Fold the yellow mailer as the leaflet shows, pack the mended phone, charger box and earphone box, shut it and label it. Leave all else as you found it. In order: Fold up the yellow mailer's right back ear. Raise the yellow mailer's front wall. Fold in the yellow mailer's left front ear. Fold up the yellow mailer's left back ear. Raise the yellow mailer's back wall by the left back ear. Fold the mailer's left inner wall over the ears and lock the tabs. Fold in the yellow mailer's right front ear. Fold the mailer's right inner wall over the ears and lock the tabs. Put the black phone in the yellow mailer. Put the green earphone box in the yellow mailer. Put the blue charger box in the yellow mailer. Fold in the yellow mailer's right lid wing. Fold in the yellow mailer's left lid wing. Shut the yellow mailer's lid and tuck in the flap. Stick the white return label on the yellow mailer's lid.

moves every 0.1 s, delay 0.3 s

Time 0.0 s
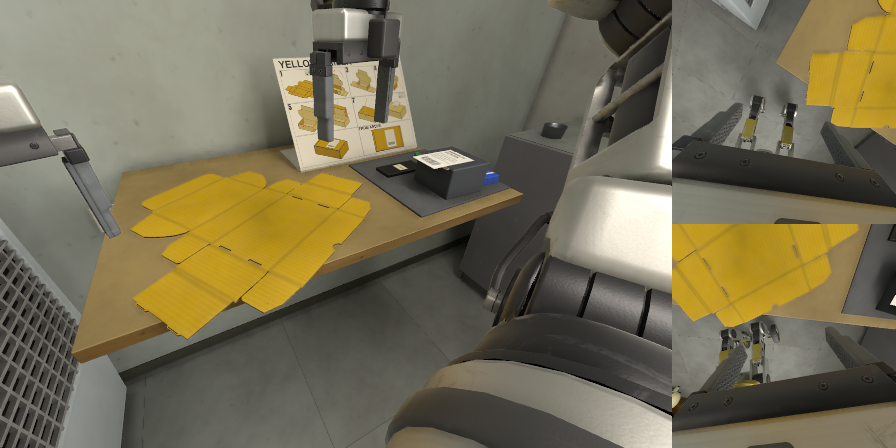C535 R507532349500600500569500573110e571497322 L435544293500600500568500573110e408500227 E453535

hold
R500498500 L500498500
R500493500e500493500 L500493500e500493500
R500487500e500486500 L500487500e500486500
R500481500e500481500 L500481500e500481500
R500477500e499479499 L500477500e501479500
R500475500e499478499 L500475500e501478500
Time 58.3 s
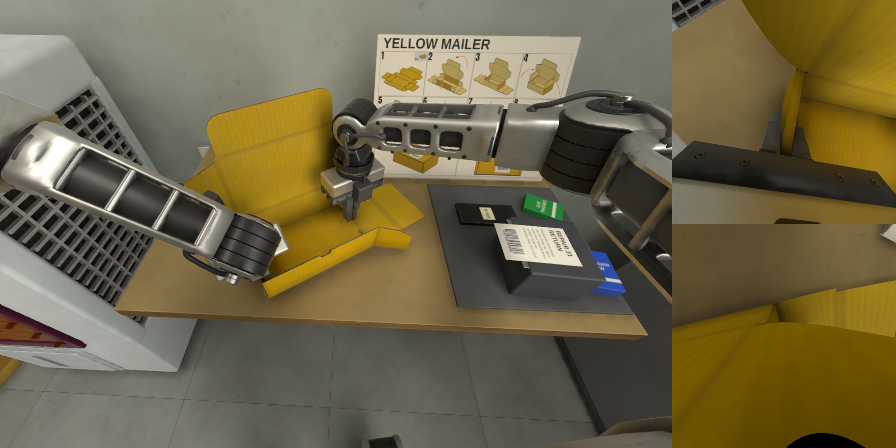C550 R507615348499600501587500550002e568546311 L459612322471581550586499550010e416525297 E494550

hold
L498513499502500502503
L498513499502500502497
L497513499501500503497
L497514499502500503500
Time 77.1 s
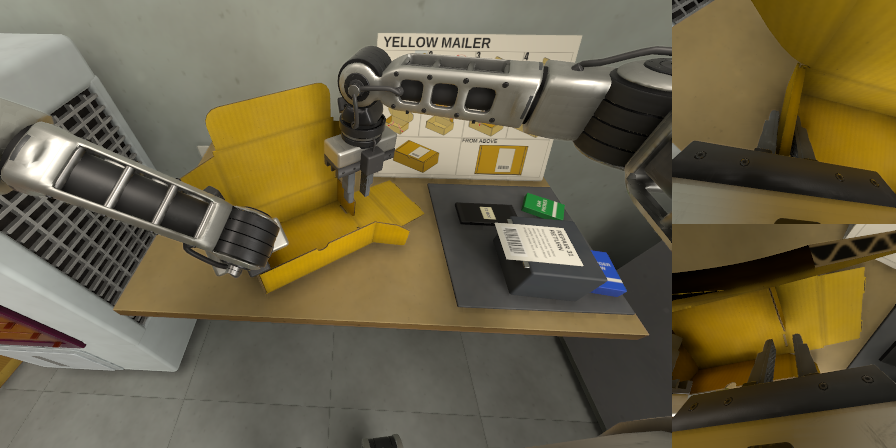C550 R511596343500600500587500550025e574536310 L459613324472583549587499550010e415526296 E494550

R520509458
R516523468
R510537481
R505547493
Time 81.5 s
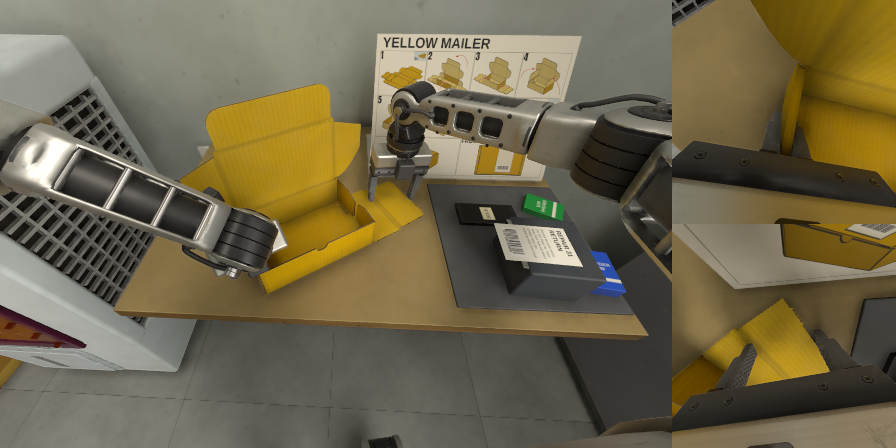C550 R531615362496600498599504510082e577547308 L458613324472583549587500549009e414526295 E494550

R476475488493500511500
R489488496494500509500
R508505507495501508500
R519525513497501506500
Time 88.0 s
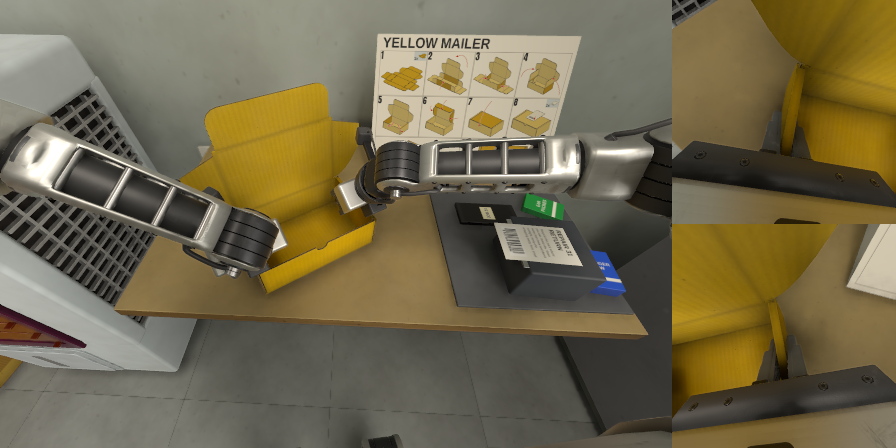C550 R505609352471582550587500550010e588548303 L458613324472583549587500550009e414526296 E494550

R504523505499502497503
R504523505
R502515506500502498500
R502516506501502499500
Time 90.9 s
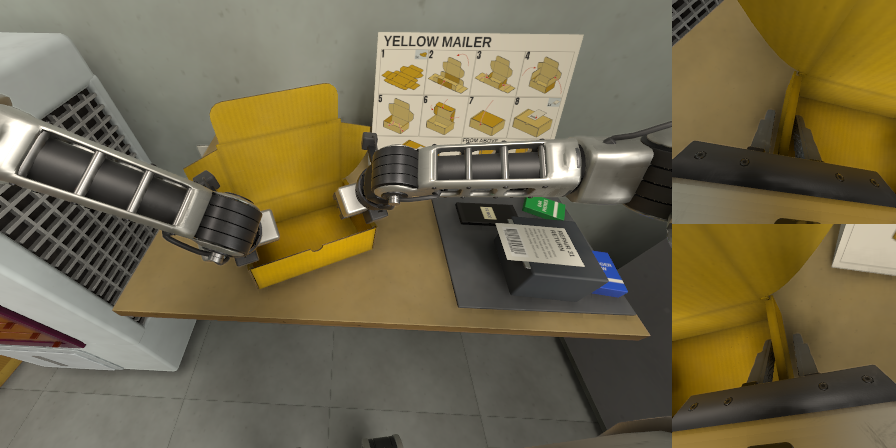C551 R509608348481586547593500538026e588548302 L457608327479585549592501538026e411521293 E494550

R519488500494514500531 L496484492494490487500
R522495503496518501500 L493490495496488487500
R522495504497519502500 L492490495497487487500
R522495504497519502500 L492490495497487487500
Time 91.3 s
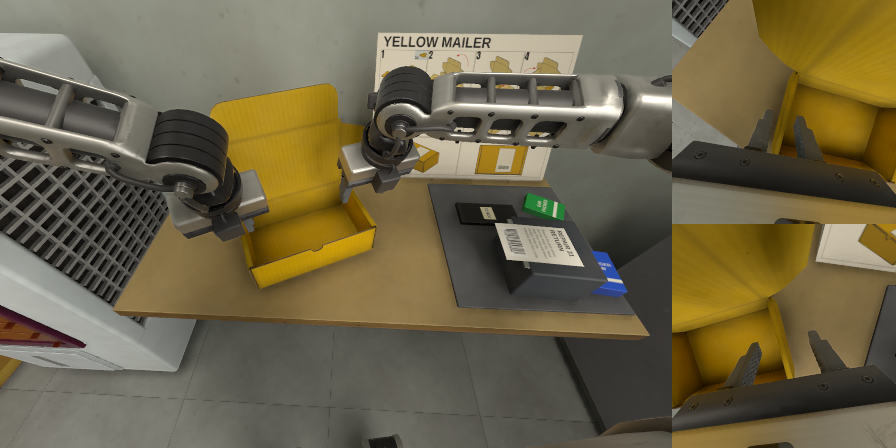C550 R513594343488594531595502531078e588537304 L458593321489594532590496543030e403511286 E494550

R522496503497518502500 L492490495497487487500
R523496503497518502500 L492489496497487487500
R524496503497518502500 L492489496497487487500e481503478
R526496503497518502500 L492490496497487487500e483503478
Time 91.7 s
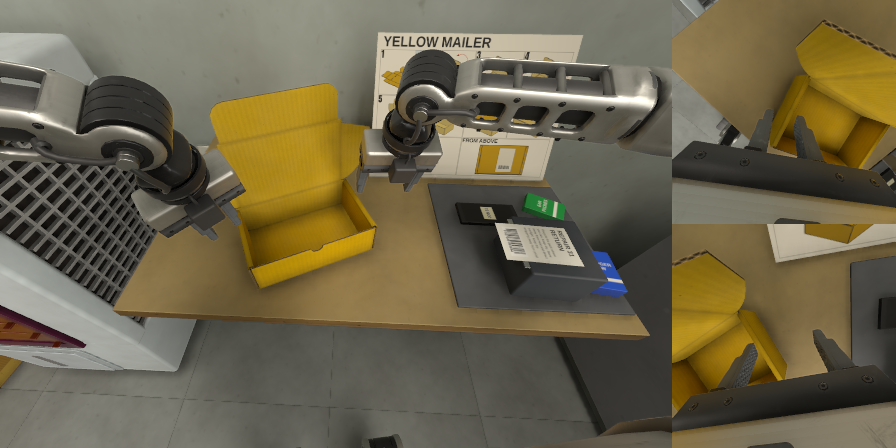C550 R523591345494595529600505503078e592536302 L455588318502597526578482560030e392512277 E494550

R526497502497518502500 L492490496497487487500
R524499501497518502500 L493490496497487487500
R520499501497518502500 L493489497497488487500
R519499501497518502500 L493490499497488487500
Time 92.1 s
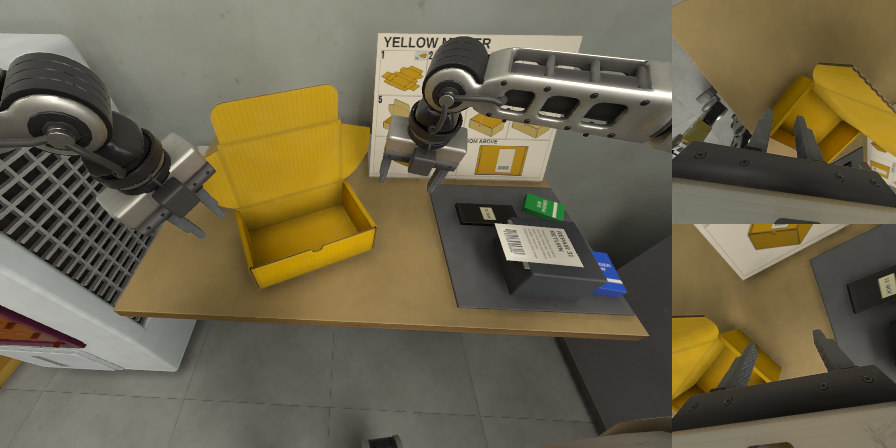C550 R534590346498597526597508476078e598535298 L451584317517596524559471575030e384514268 E494550

R519499501497518502500 L494490500497487487500
R520500500497518502500 L495491500496487487500
R520500500497518502500 L495491501497487487500
R520500500497518502500 L494491502497487487500
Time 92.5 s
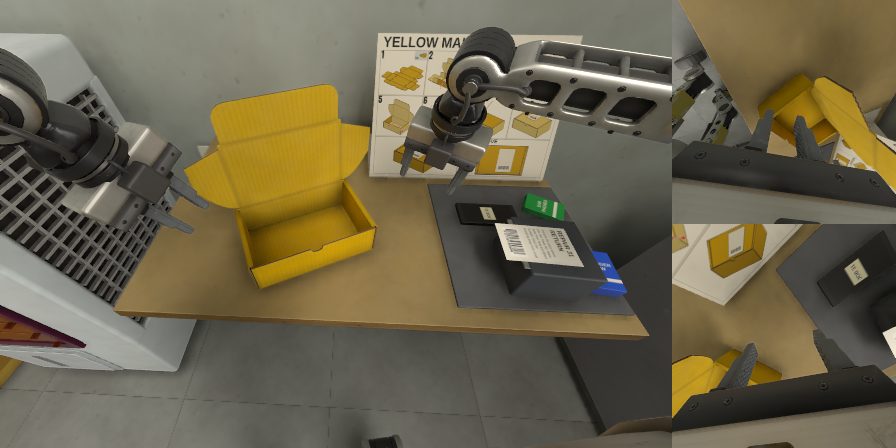C550 R543589346502598521586510450078e602535295 L448579316531592524538465586030e377518258 E494550

R521500500497518502500 L494490503497488487500
R522500500497518502500 L494489506497488487500
R522500500497518502500 L494489508497487487500
R522500500497517502500 L494489510497487487500
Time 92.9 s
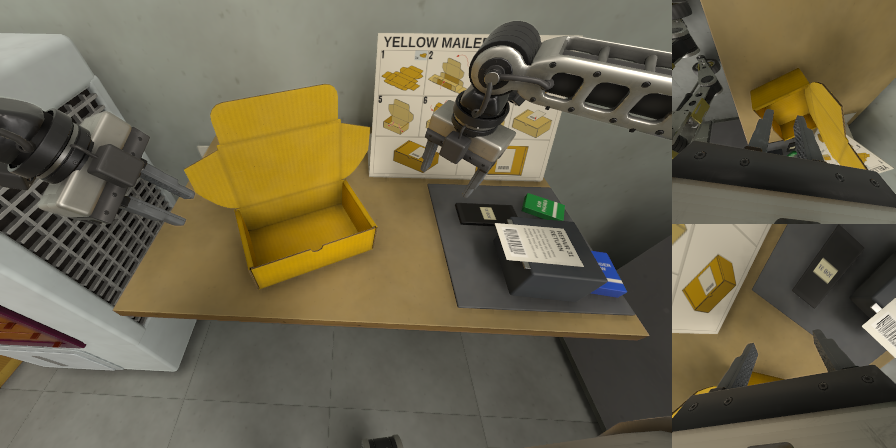C550 R552589346504599516569509428078e605535292 L446574316544586527513465593030e373522250 E494550

R521500500497517502500 L495490512497487487500
R521500500497518502500 L496491513497487487500
R521500500497518502500 L497492514497487487500
R522501500497518502500 L497492515497488488500
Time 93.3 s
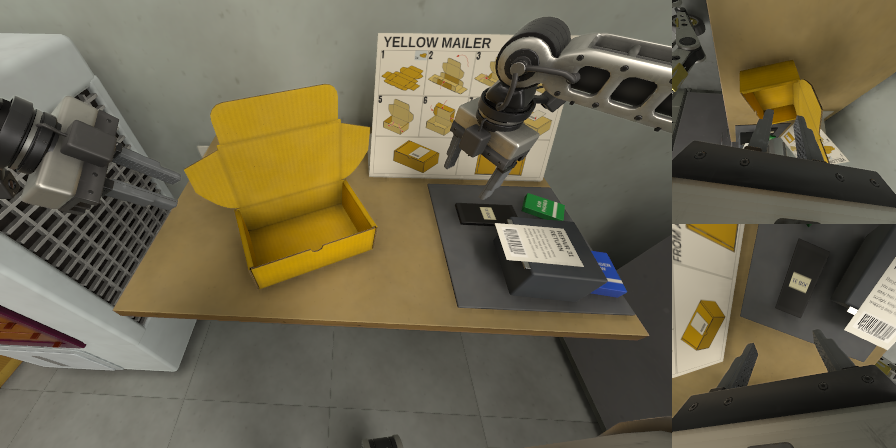C550 R561589346504599511547507412078e609535289 L443569320554578532488469594030e372525244 E494550

R521501500497518502500 L497492515497488488500
R519502500497518502500 L497492515497487487500
R517505500497518502500 L496492514498488488500
R516513500497515502500 L498495509499493493500
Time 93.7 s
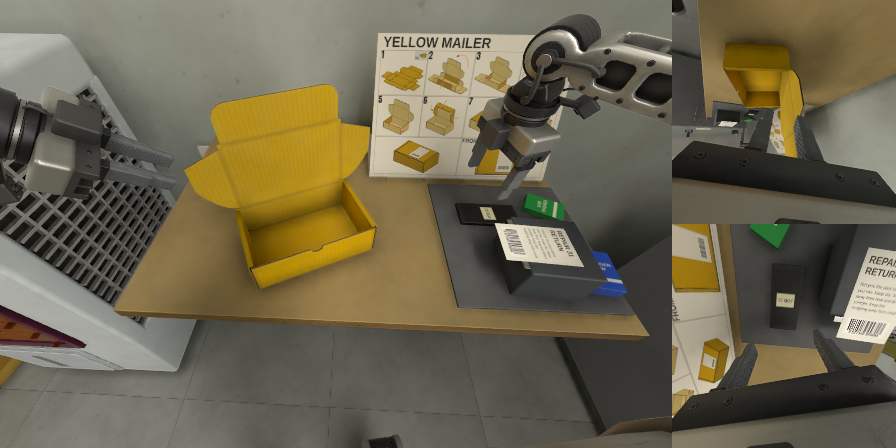C550 R571589346503600505520504402078e612535285 L442566326561568540465478591030e371526243 E494550

R516522500498511501500 L500499503499497497500
R511536500499506500500
R505544499e499510500
R500531499
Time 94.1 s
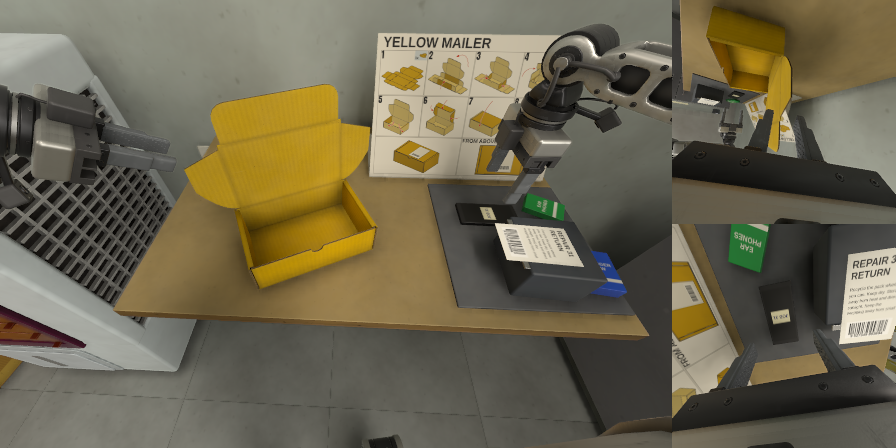C550 R578593346500600500496500400078e613536283 L441563331564561547450487586030e371527242 E494550

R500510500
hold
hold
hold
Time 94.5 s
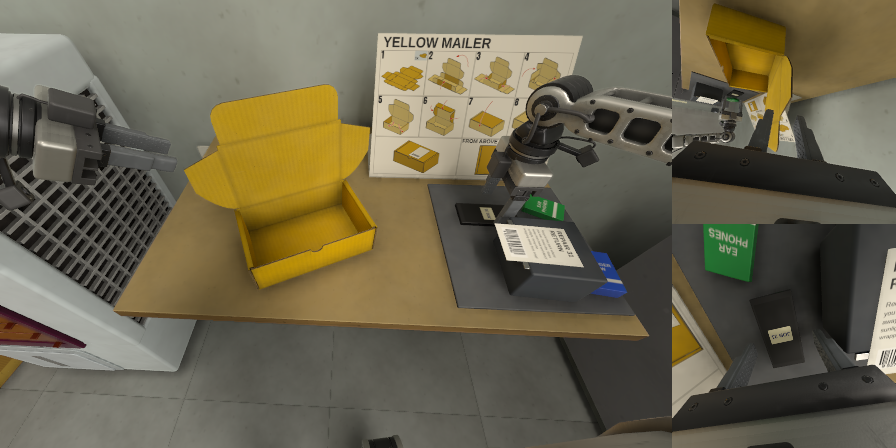C550 R580607346500600499493499400078e613540283 L441563331564561547450488585030e371527242 E494550

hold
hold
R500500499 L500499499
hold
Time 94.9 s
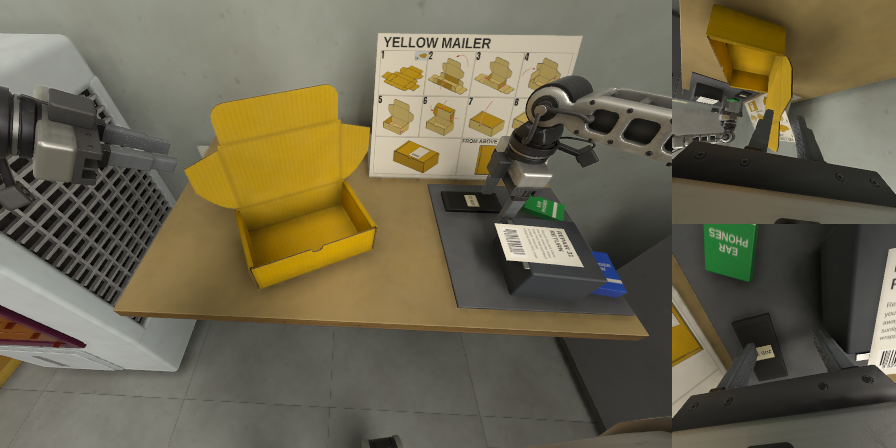C550 R580607346501600500493500400078e613540283 L441563331564561547450487586030e371527242 E494550

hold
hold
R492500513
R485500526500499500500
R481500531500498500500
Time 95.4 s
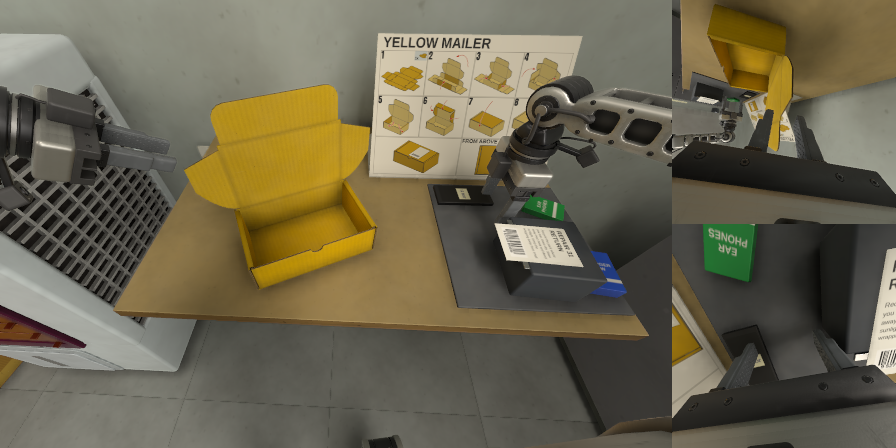C550 R580607346501600500493500400078e613540283 L441563331564561547450487586030e371527242 E494550

R484501528
R490509518500499500500
R497518506
R500519500
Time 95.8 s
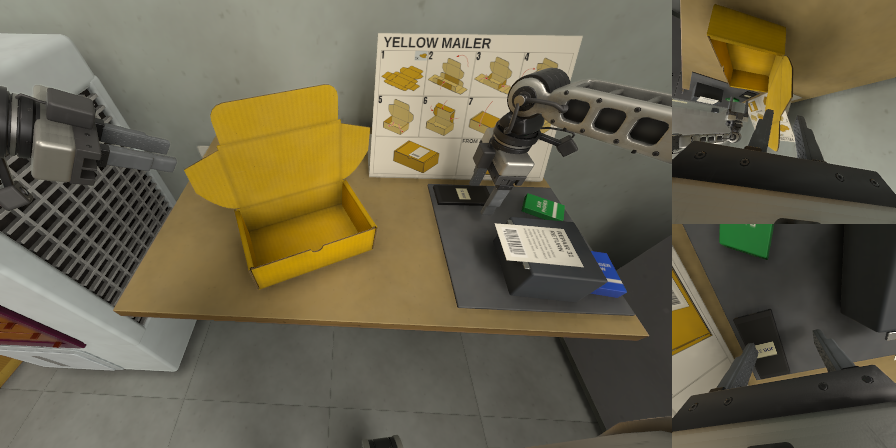C550 R575607354500600499494499400078e606541290 L441563331564561547450487585030e371527242 E494550

R500514500
hold
R500508499500500500495 L500501501
hold
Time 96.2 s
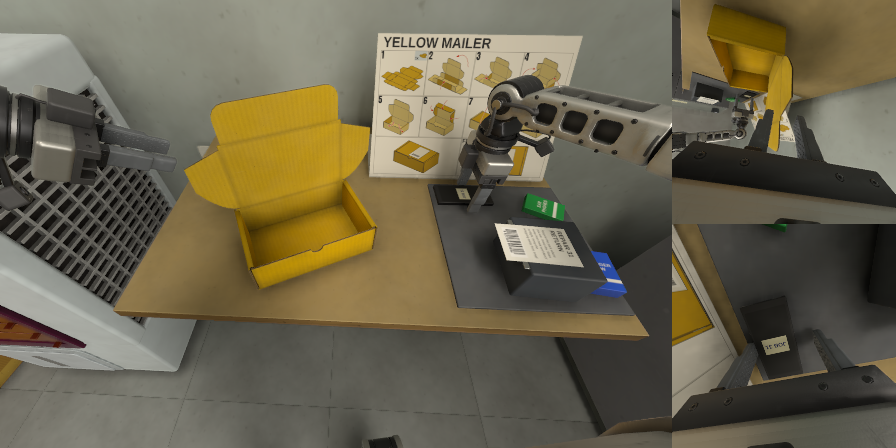C550 R573612359500600499495499400078e601544294 L441563331564561547450487586030e371527242 E494550

R500507498498500500495
hold
R500507497497500500495
hold
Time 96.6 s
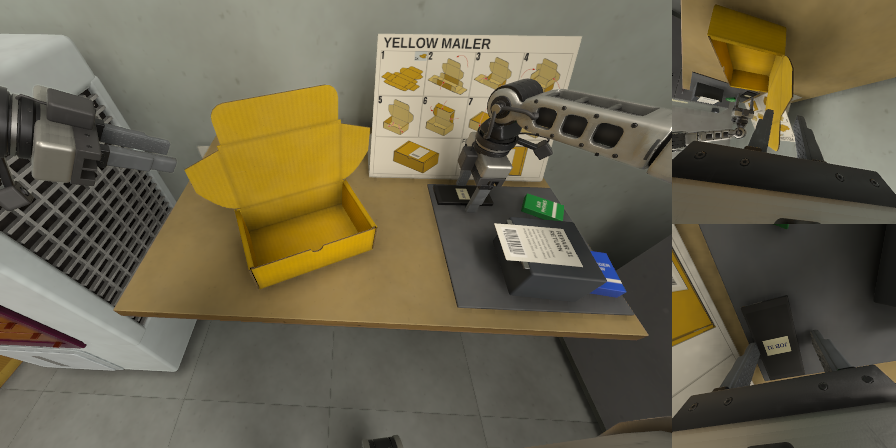C550 R573613360500600502495502400073e602544294 L441563331564561547450487585030e371527242 E494550

R500507497497500500495
hold
R501507497497499500495
hold
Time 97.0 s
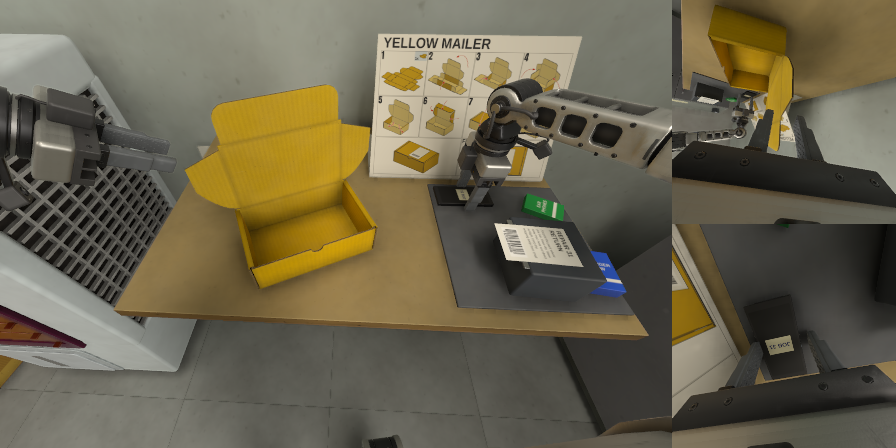C550 R573613360500600502495502400063e602545294 L441563331564561547450487586030e371527242 E494550

R501507497498500500495
hold
R501507497498500500495
hold
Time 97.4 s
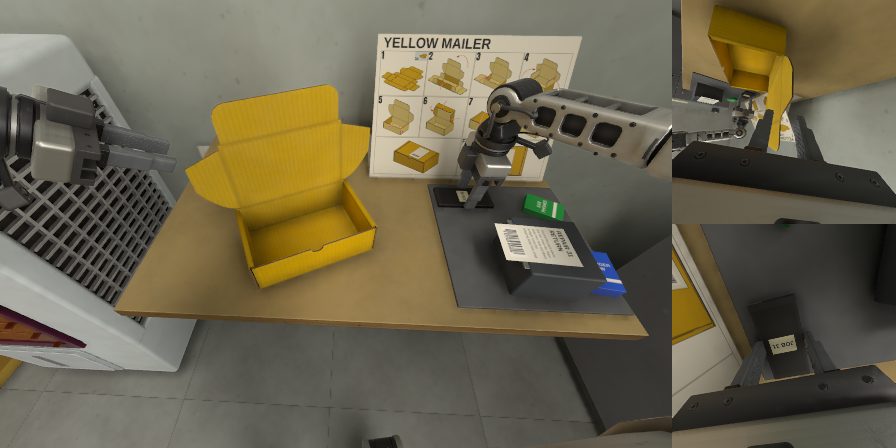C550 R573613360500600502495502400054e602544295 L441563331564561547450487585030e371527242 E494550

R501508498498500500495
hold
R501508499498500500495
hold
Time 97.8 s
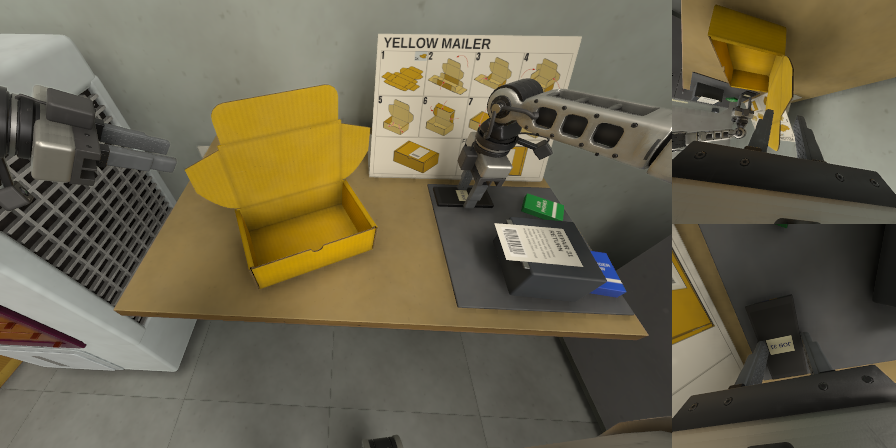C550 R573613360500600502495502400047e602544294 L441563331564561547450487585030e371527242 E494550

R501508500498500500495
hold
R501508500499500500495
hold
